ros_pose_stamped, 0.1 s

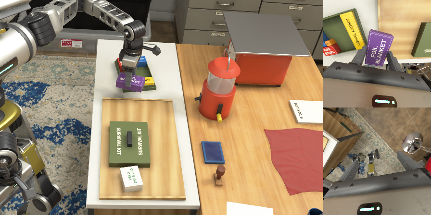R 370 -264 199, 0 0 -100, 0 -100 0, 110. L 274 447 104, 0 0 -100, 30 -96 0, 58. Base. Camera 926 -723 1162, -30 69 -66, 87 48 11
right_pose: {position: {x: 0.3697, y: -0.2636, z: 0.1992}, orientation: {x: -1.000, y: 0.000, z: 0.000, w: 0.000}}
right_gripper: {position: 0.1100}
left_pose: {position: {x: 0.2739, y: 0.4465, z: 0.1044}, orientation: {x: 0.989, y: 0.149, z: 0.000, w: 0.001}}
left_gripper: {position: 0.0578}
base: {forward: 0.0000, left: 0.0000, turn_left: 0.000}

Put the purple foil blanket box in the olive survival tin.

left_pose: {position: {x: 0.2680, y: 0.4717, z: 0.1050}, orientation: {x: 0.998, y: 0.067, z: 0.000, w: 0.002}}
left_gripper: {position: 0.0529}
base: {forward: -0.0002, left: -0.0001, turn_left: 0.000}
